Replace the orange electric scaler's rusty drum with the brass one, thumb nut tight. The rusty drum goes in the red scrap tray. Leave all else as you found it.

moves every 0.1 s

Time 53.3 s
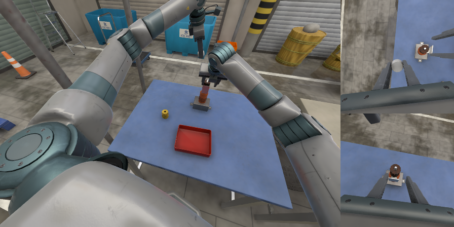C550 R557604395515584552597499474057e596574294 L546577430532592523494526404036e459544372

R497522527 L485475540513507487500
R503527520 L488479533511505489500
R505525515 L491485524508504491500
R503516509 L495491513
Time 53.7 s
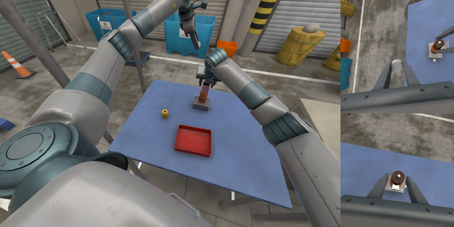C550 R557613403515584552597499474057e590575296 L542570442545584531492538408036e450545372

L497495505
hold
R501499498500500501460 L500498498501500500500
R501499498500500501460
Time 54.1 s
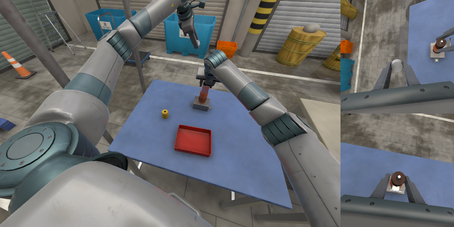C550 R558614404514584553597500474039e589576296 L542570443546583532492540408036e449546372

R500499498500500500460
R499499499500500500490
R499499499500500500490
R499499499500500500490
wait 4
R499492499
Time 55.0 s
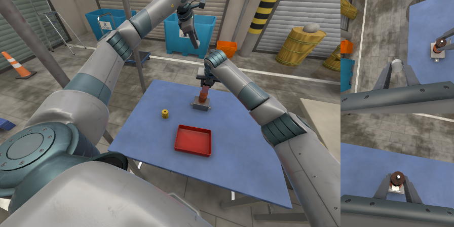C550 R557614404514584553597500474039e589576296 L542570443546583532492540409036e448546372

R499485499
R499473499
R499461498
R499451499
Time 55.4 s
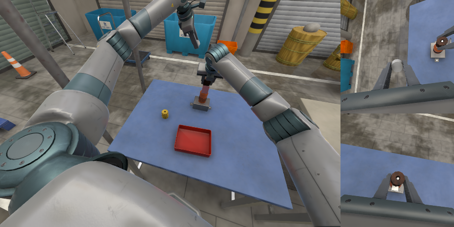C550 R557607403515585551597499474039e589572296 L542570443546583532492540408036e448546372

R498444496
R495445487502499500500
R491453474501497500500
R486471457500496501500e518506491
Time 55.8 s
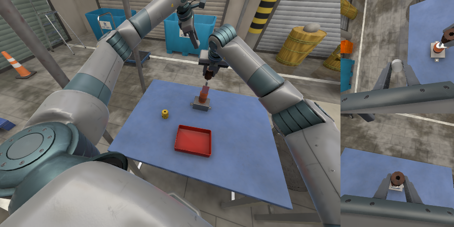C550 R555590398513584553597500476039e591564297 L541570442546583532492540408036e448546372

R485492447500495501500e525514487
R484513443500495500500e529517484
R484526445499495500500e528521482
R484535446498495500500e521529482
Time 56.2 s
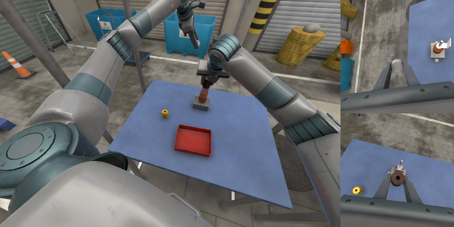C550 R549595380510583554598500482039e601569293 L542570443546583532492540408036e449546372

R484538448499494500500e518532481
R484540449499494500500e521523481
R485540450499495500500e521520481
R485541449499495500500e517524481
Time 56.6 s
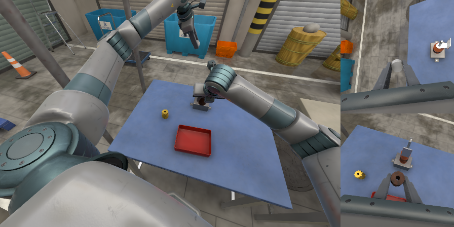C550 R544609363507583555599500488039e608578286 L542570443546583532492540409036e449546372

R485541450499495500500e512529481
R485541450499494500500e509532480
R485540451499494500500e507533479
R485539451499495500500e504532480
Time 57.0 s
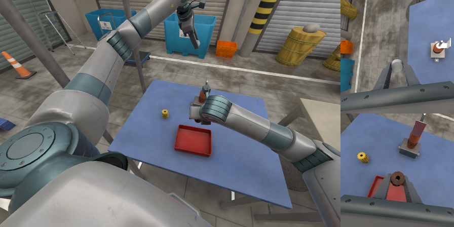C550 R538624347503584555600500495039e611589279 L542570443546583532492540409036e449546372

R485536454500495500500e504529480
R488529463500496500500e503524483
R491520472e502517488
R495511484e502510493
